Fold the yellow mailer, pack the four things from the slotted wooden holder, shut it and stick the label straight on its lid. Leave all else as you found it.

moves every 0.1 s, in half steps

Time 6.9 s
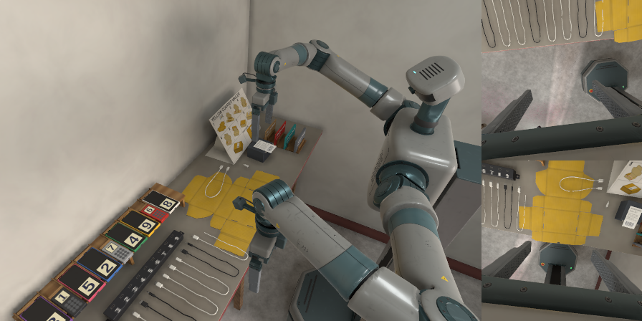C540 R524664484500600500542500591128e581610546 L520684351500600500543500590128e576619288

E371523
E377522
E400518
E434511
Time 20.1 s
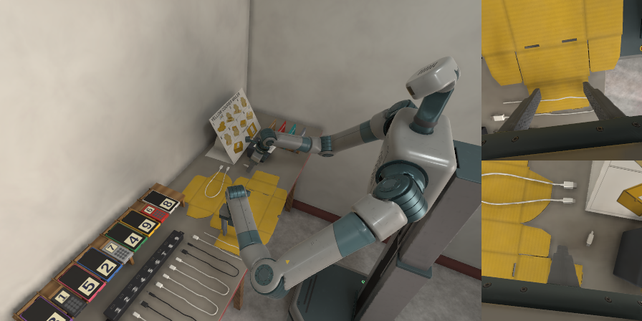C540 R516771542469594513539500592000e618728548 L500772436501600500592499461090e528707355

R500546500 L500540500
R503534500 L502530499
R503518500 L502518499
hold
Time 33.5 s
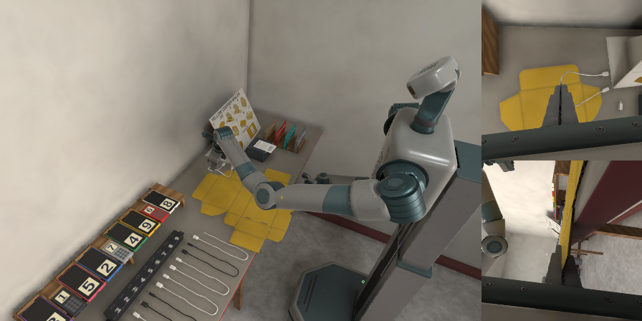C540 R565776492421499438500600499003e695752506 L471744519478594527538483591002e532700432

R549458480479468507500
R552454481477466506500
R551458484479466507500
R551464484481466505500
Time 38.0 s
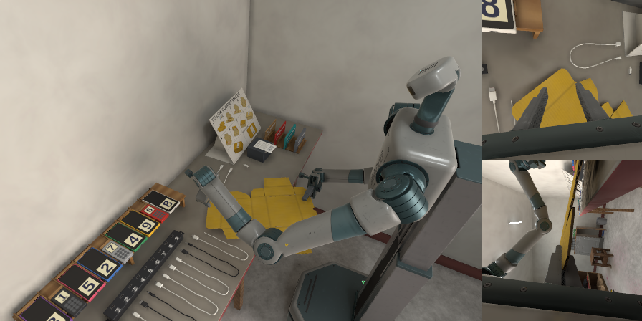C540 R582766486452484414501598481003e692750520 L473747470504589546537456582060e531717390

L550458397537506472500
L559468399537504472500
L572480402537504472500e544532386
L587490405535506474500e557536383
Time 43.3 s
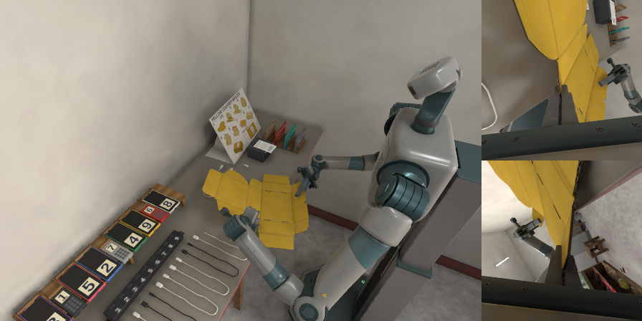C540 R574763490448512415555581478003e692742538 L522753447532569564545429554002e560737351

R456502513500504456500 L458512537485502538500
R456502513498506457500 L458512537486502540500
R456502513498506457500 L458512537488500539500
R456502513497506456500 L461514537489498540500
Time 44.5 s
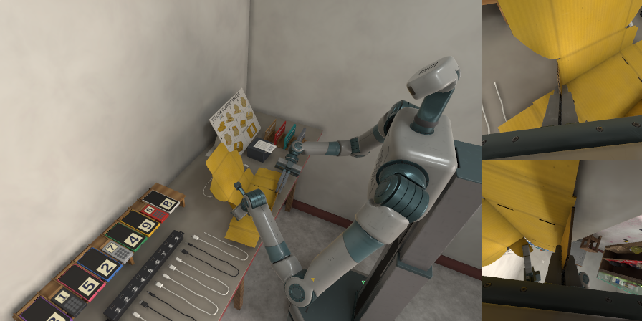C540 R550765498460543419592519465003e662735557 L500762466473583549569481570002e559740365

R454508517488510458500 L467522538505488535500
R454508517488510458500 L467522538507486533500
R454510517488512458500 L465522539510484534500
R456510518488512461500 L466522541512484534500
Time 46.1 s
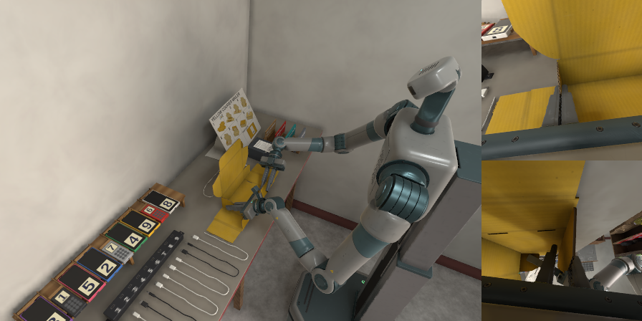C540 R535769504469549419586479454036e641731558 L490771480425552541548500588002e587753383

R512460511498500501530 L503510497
R526420528
R534406534505496503500
R534418532511490507500
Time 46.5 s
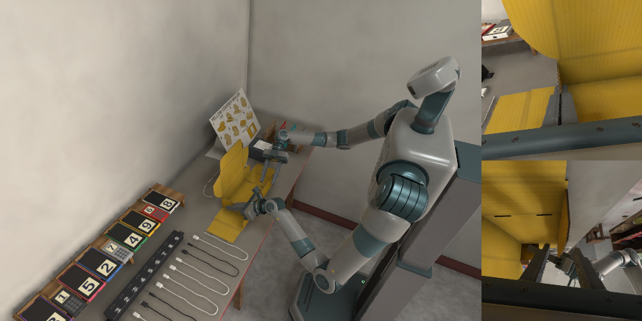C540 R539757509469550419587481455051e644728562 L490771480424550541547500588002e588754383

R529452523517482512500
R526478515524476516500
R525496511528472518500
R525500508531472519500
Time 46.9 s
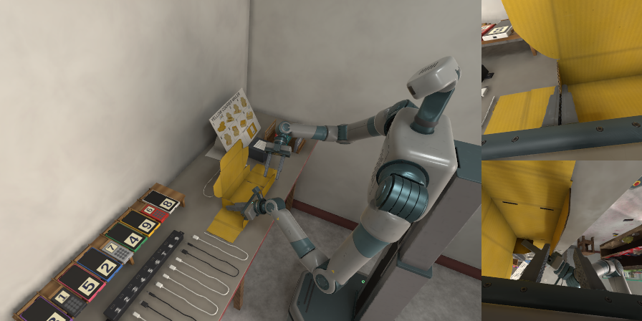C540 R543753512475559423594495465051e645723568 L490771480424550541547500588002e588754383

R523502509531472519500
R523502509531472519500
R523502509531470519500
R522500511532472520500
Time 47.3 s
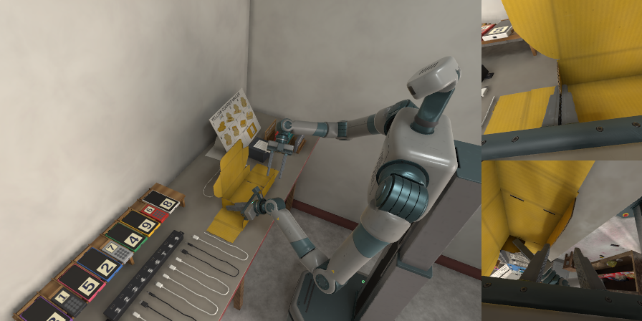C540 R547754514480570431598511482051e644719571 L490771480424550541547500588002e588754383

R523502509532472520500
R522502511531472519500
R522500511531472519500
R520500512531470519500
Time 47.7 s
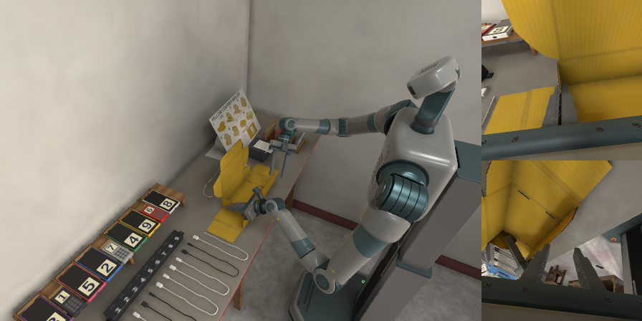C540 R551754516481579442597524502051e645716574 L490771480424550541547500588002e588754383

R523500512531470519500
R522500511529472520500
R520500512529472520500
R519500513532472520500
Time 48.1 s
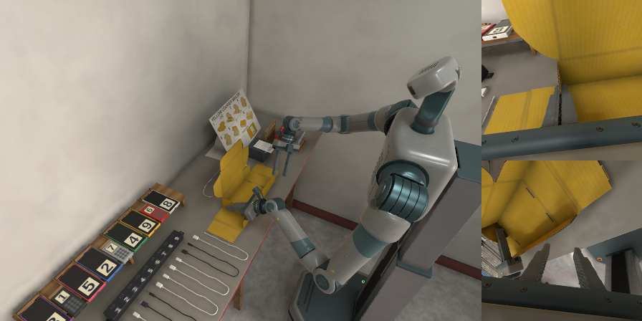C540 R554755519480586453592533523051e646713576 L490771480424550541547500588002e588754383

R517502512532472520500
R516504513531472519500
R514510514531472519500
R511512517531472519500
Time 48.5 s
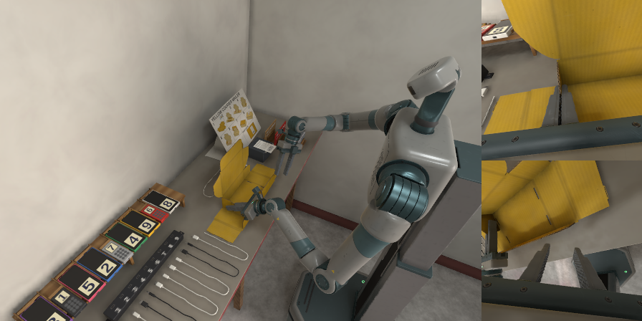C540 R557756521477591467582537544051e648711578 L490771480424550541547500588002e588754383

R510516515531472519500
R508518516531472519500
R507522518531472519500
R504524520532472520500
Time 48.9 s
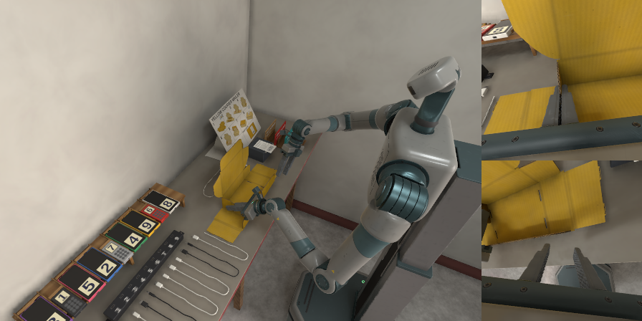C540 R558759525471593479568536564051e650710579 L490771480424550541547500588002e588754383

R501528520531472521500
R500528518531472521500
R501528520531472519500
R497526521530474517500
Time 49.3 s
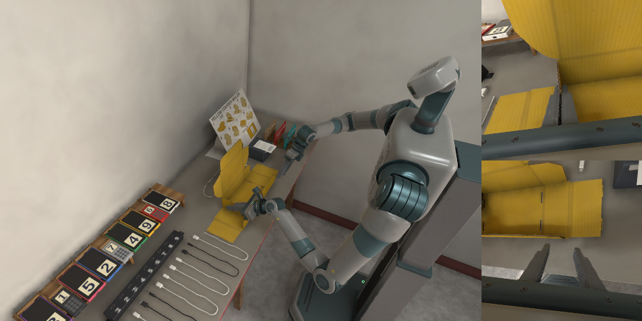C540 R558765528462592491552530580051e654710580 L490771480424550541548500588002e588754383

R481518524521482513500
R464508525
R446500526
R435498522
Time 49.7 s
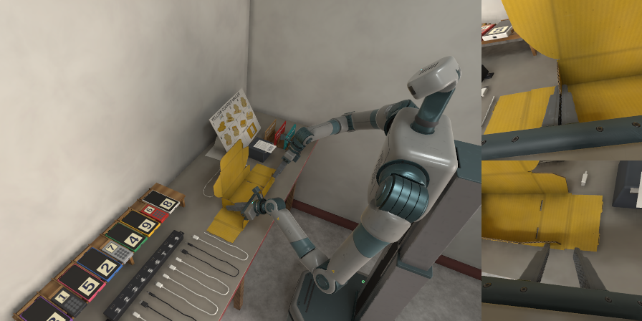C540 R551767533458591494546526585051e653710579 L490771480424550541547500588002e588754383

R428498510500500500500
R425498494
R430496475
R438496460
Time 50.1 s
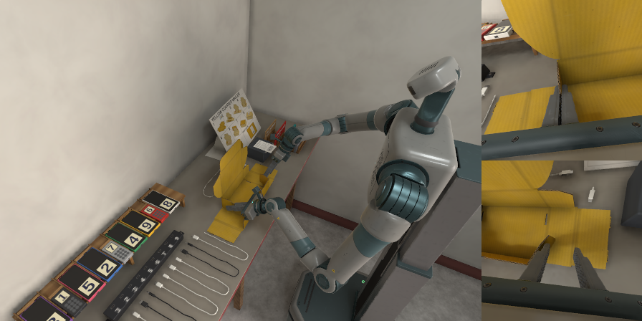C540 R539767532459591494546526585051e643712576 L490771480423550540546500589002e589754384

R452496451
R465496448
R477498444
R489498439
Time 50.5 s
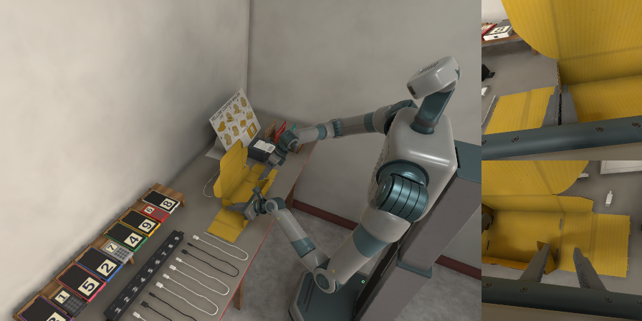C540 R533766523459591494546526585050e634715571 L490771480424550540547500588002e589754384

R502498436e475516476
R512498439
R512500459
R509500477
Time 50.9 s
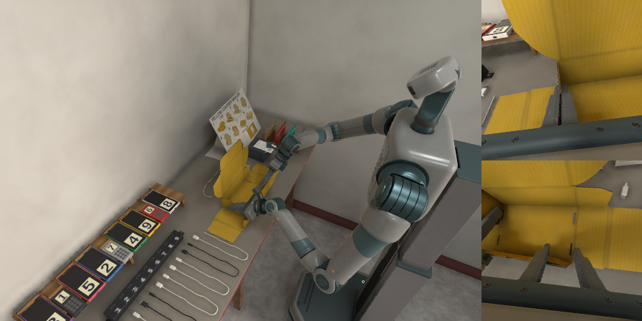C540 R534766515458591494546526585050e631718567 L490771480424550541548500588002e588754383

hold
hold
hold
R490460516
R479426538503500503500
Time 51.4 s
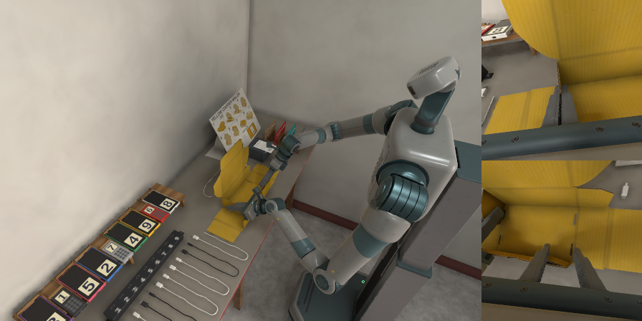C540 R534764516458591494546526585051e630718567 L490771480424550541548500588002e588754383

R468418571505504512500
R465444596508506522500
R463472619511510529500
R462488633512512534500
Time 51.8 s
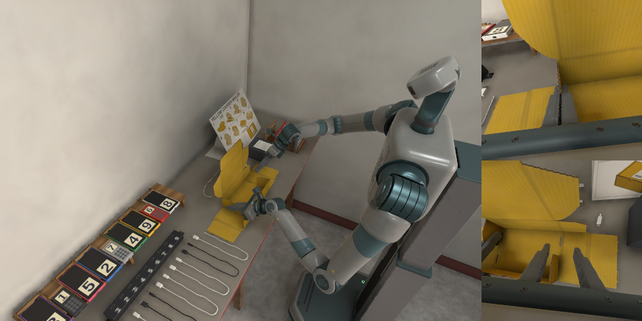C540 R527754532447585500546528584051e634712573 L490771480424550541548500588002e588754383

R463496637514512535500e572490531
R462504633514512535500e566494523
R454520608511510529500
R446540579508506522500
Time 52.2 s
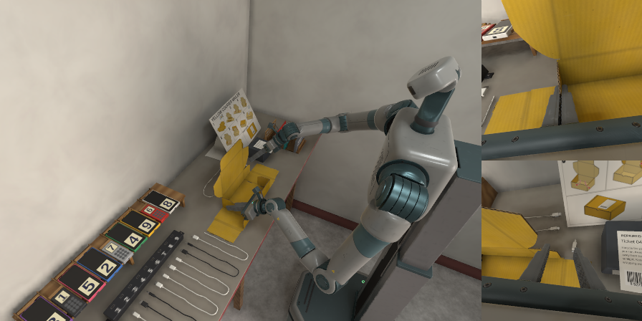C540 R520756554433574509546531583051e644711577 L490771480424550541548500588002e588754383

R434558546
R435568522
R472552494503502503500
R518528472
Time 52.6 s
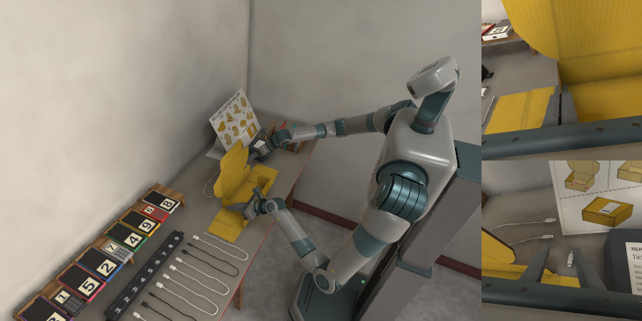C540 R512766558430571511545532583051e640715573 L490771480424550541547500588002e589754383

R562508459
R580498452e558510504
R577500436
R562502418
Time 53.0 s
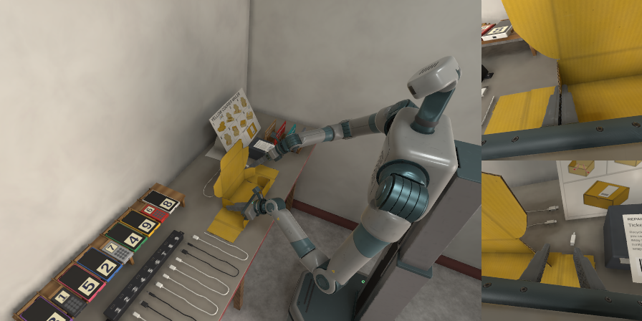C540 R524766549430570512545532583051e649718573 L490771480424550541548500588002e588754383

R535504404
R508502400
R485500409
R469498425
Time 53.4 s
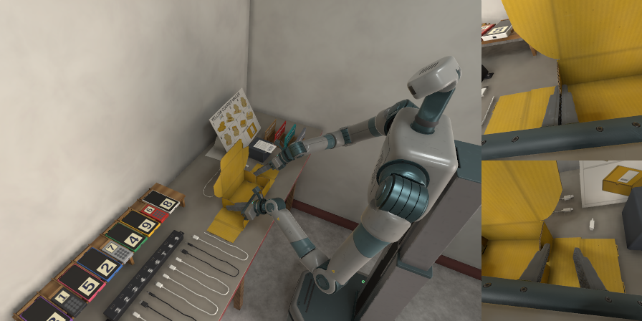C540 R525767534430570512546531583051e648725566 L490771480424550541548500588002e588754383

R456498443e441518466
R447498458
R441498473
R442496486
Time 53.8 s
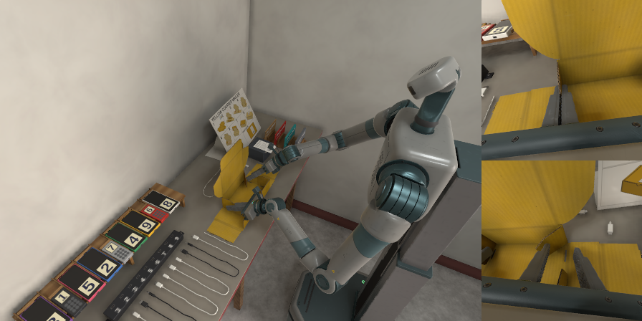C540 R516767527430571512546531583051e638728560 L490771480424550541547500588002e588754383

R458496493
hold
L500506497
hold
hold
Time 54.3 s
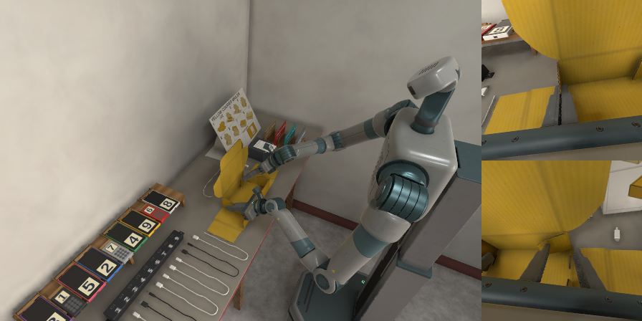C540 R512767527430571512545531583051e634728559 L490771480424550541547500588002e589754383

R520462502
R541430502503500500500
R569418505507500502500
R590436506514502501500e548484536
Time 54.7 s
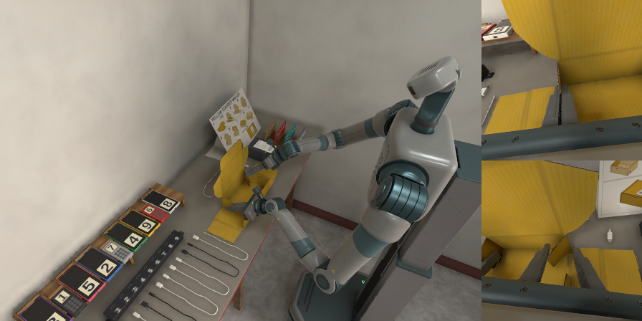C540 R518758527430570512545530584051e636726562 L490771480424550541547500588002e589754383

R611462509520502502500 L499504496506500498500
R621478512525504502500 L499500496512500495500
R627488512527504504500 L498498494516500492500
R627492512528504505500e591502513 L498496494518500490500
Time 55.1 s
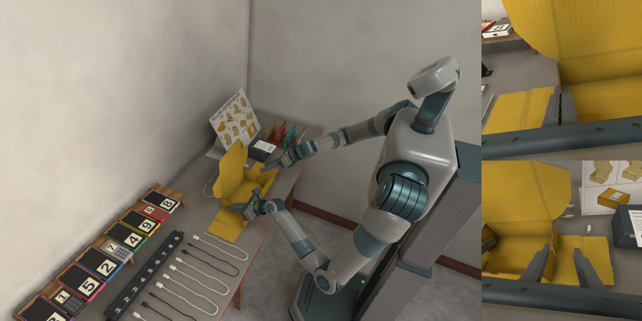C540 R537753529429567522546520586051e649725567 L490771480425550543547495588002e589754382

R617508510529504507500e590506506 L499496493520500489500
R600526508529504510500 L499498493520500489500
R575558503529504513500 L501500494515500493500
R550580500530504514500
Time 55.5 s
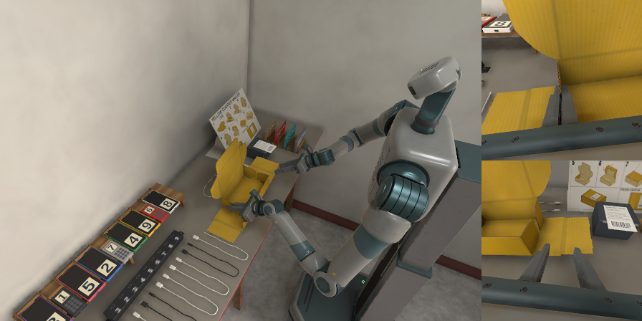C540 R555757531426558534547508588051e665727566 L489769479427550547547486587002e588754380

R517584504526502515500e545530463
R485572513520500512500
R452552529
R434538539501500502500 L500508497
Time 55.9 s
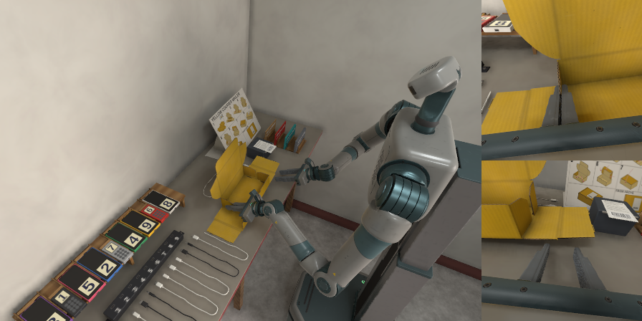C540 R554770534422548541547501588051e670731561 L489769479427550547546485587002e588754380

R447516546486500496500 L502510499498500501500
R474498547473498489500e486452553 L502514499491500505500
R495472538463498487500e498434569 L503514500486500509500
R498452523459496488500e496426573 L507516502482502510500
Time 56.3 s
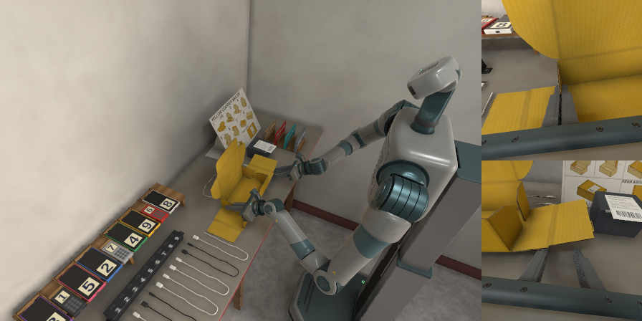C540 R548772541425555535547509588051e667726567 L489770479425550544545490589002e589754383

R494434505455494490500 L508514501479504512500
R490426490455494490500 L507514499476506512500
R482422476456492487500 L505510496482506510500
R478428464457490486500
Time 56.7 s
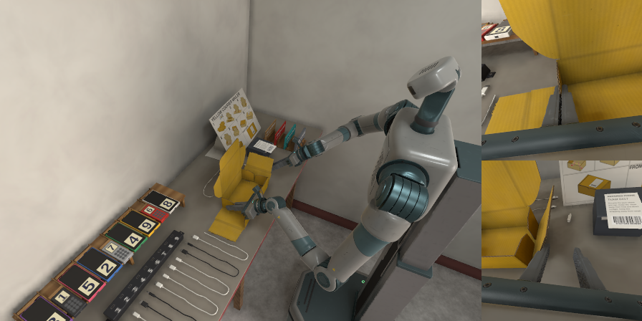C540 R546761541428567517546528584051e665714577 L490771480423551538545502589002e589754385

R474434456457488486500
R477446454459486485500
R476458455460484483500
R479472455462480482500
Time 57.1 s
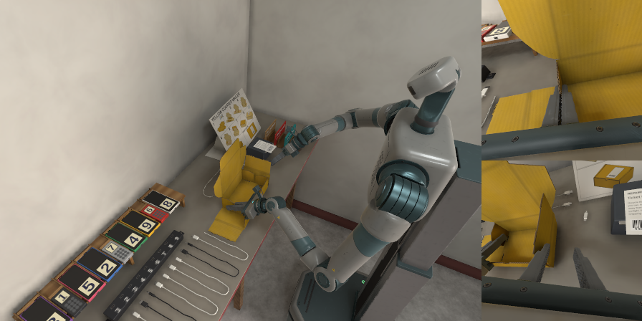C540 R542752535434575495543544579051e658706583 L490771480423551539546502589002e589754385

R477482457463480481500
R480490457463478481500
R480498460463478481500
R482508463463478481500
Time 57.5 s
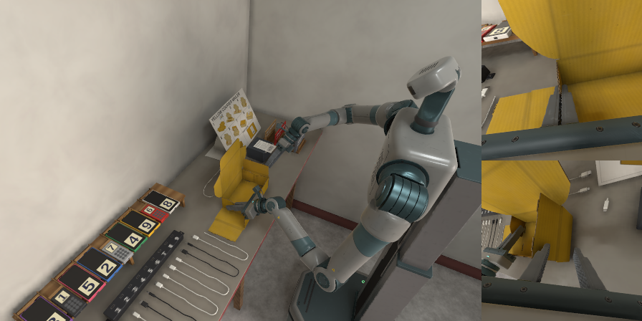C540 R538750528445578471539555574051e651701585 L490771480423551539546502589002e589754385

R484516464465478482500e456496494
R485524466466476484500
R487534472466476484500
R488540476469476484500
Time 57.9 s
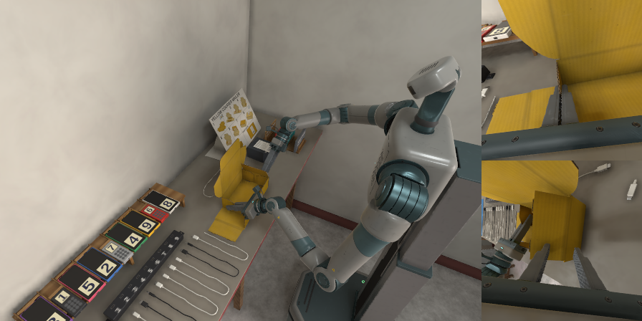C540 R535754523459574447535566566051e644702583 L490771480423551539546502589002e589754385

R493532482478484489500
hold
R502508496499498498500
hold
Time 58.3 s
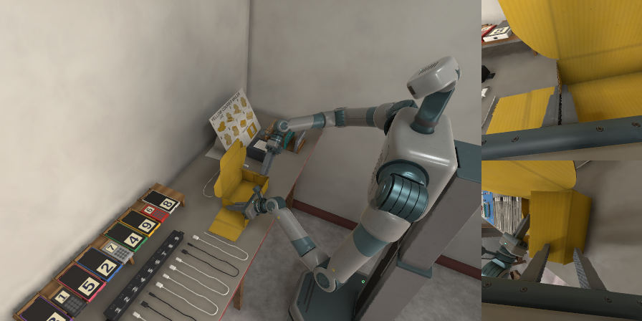C540 R534757521466570437534572561051e640705581 L490771480423551539546502589002e589754385

R503504497
hold
R503508497507498496481
R503512497516492492500
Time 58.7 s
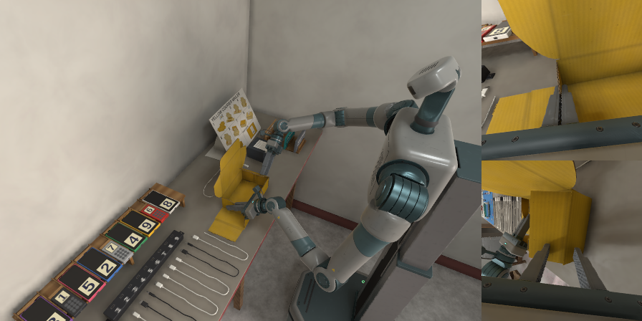C540 R534757521466570437533571562049e640704581 L490771480423551539546502589002e589754385

R503516497525490487500
R503520497531494485500
R503522497534498482500
R505522496536500484500
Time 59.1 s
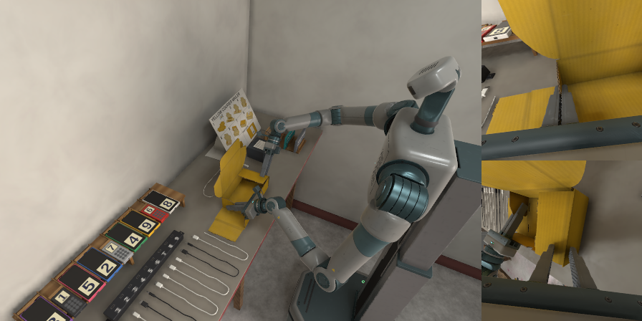C540 R534760521475581447536559573032e633701580 L490771480423551539546502589002e589754385

R505520496537500482500
R503520495536500484500
R502516496530500486500
R502516496520500489500
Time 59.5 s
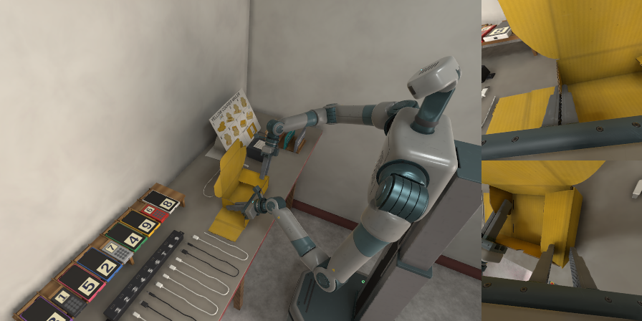C540 R534762520482591463540541582032e624698578 L490771480423551539546502589002e589754385

hold
R504508502
hold
hold
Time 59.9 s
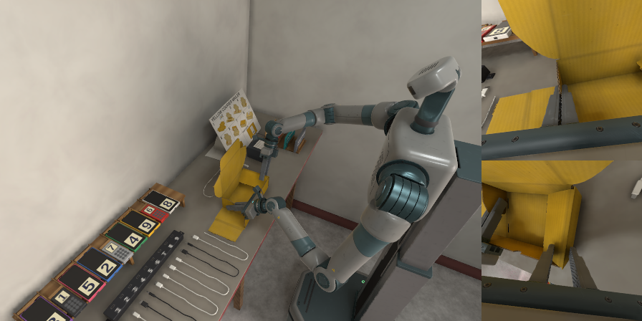C540 R534762520484593467540537584032e622698577 L490771480423551539546502589002e589754385

R503514497515500493500
R503522497528500487500
R502530496537500482500
R502532499539502481500e427488462
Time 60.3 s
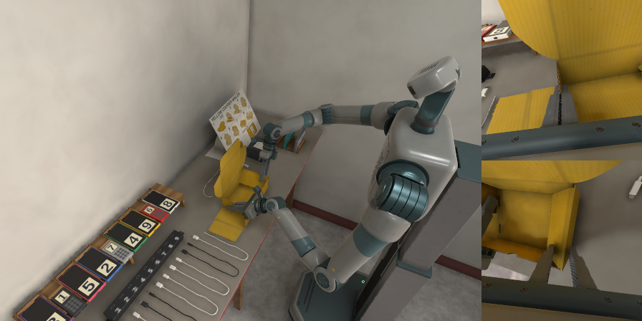C540 R534765520489597477542525587032e616697575 L490771480423551539546502589002e589754385

R503540500539502481500
R504544505537500482500
R504534505528500487500
hold
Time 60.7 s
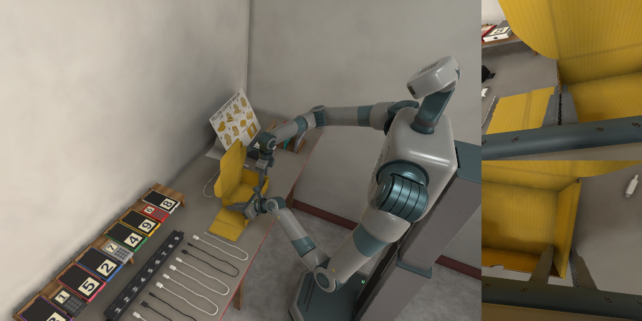C540 R534772520499600497543503590032e605697568 L490771480423551539546502589002e589754385

hold
hold
R505500506500500500468 L501506494498502501500
R509500511 L501506494503502500500
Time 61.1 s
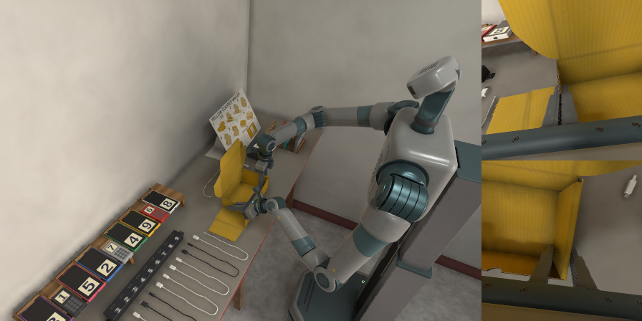C540 R534772520500600499543501590026e604697567 L490771480423551539547502588002e589754385

R509500514 L499506493504502499500
hold
L498506494501500502500
hold
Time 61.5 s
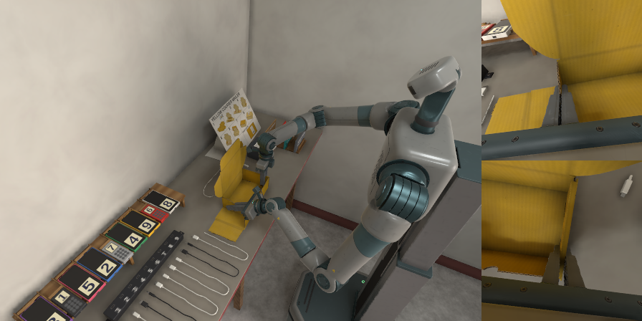C540 R535772522500600500543500590009e605696568 L490771480424551541547500588002e589754384

R500504500500502500500
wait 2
R502504490500506500505
R505504481500510500500
R505512478
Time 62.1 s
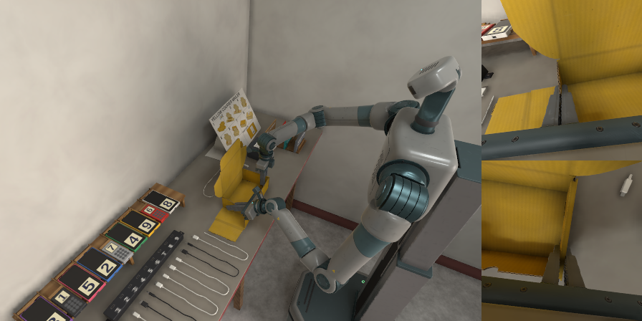C540 R535772521500600500544500590009e605697568 L490771480424551541548500588002e589754383

R503518482
R503528487
R502536490498504501500
R502536490498504501505
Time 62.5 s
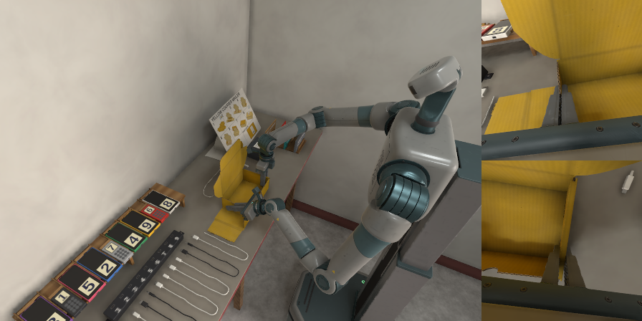C540 R535772520500600501546499589010e605697567 L490771480424550542548500588002e588753383

R502532490498504501505
R502518490
R502504490
R502502490
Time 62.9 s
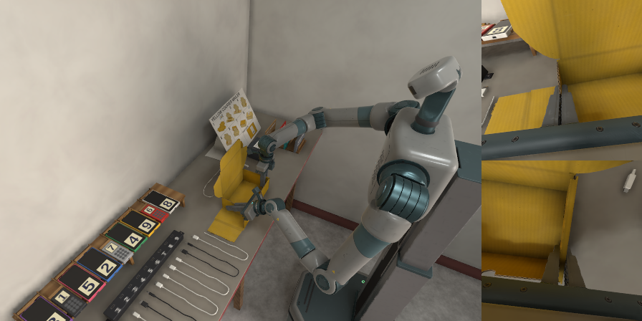C540 R535774520500600501546499589009e605698567 L490771480424550542548500588002e588754383

hold
hold
R502500490497502500490 L502506496500496500540
R502498490 L506500498500496500540
